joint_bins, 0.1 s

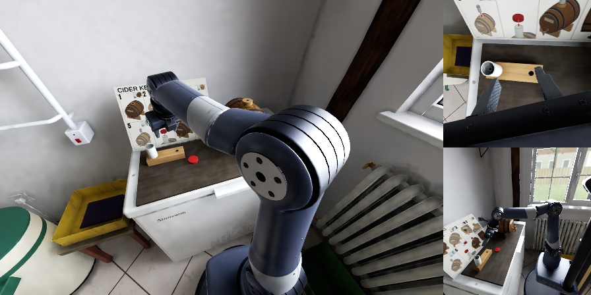R joints -31 18 70 -1 62 2, 516 273 172, 43 24 -87, 49 -87 0, 58. Torso joints 322. Base. Head -10 42. Camera 23 140 504, 73 -12 -67, -17 -99 0

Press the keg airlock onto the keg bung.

123 133 128 129 122 125 134 128 128 128 128 128 128
